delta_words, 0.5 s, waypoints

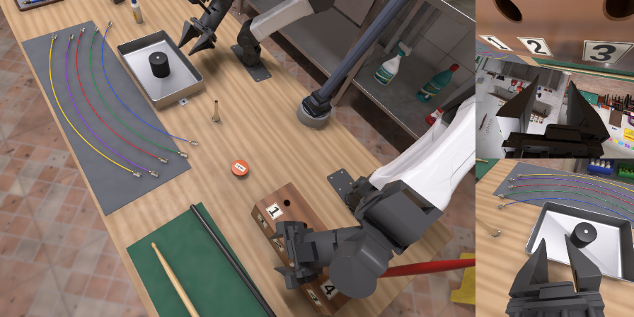R -116 551 658, -55 56 -62, -82 -21 54, 36. L 124 553 73, -75 66 -2, 14 13 -98, 55. Camera 1471, 7 88 46, 100 -8 0

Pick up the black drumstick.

R left 9 up 33 near 23 tipaway 6 ccw 13 tipleft 10 L left 3 up 1 away 8 tipaway 3 ccw 3 tipright 1
